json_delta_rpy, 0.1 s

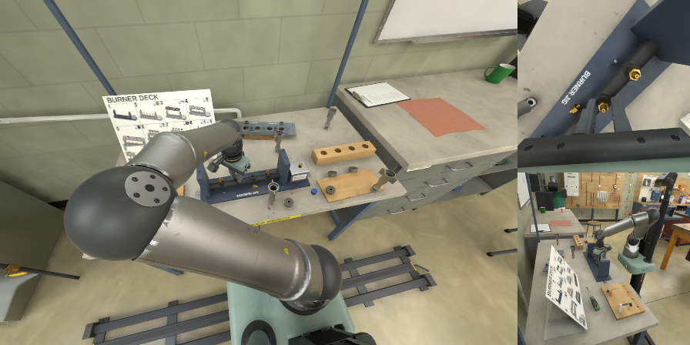R 420 138 72, 0 0 -100, 70 71 0, 22. Base. Camera 5 135 635, 59 -12 -80, -20 -98 0

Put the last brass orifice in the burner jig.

{"arm": {"position": {"x": 0.0, "y": 0.1, "z": 3.5}, "grip": 0.26}}
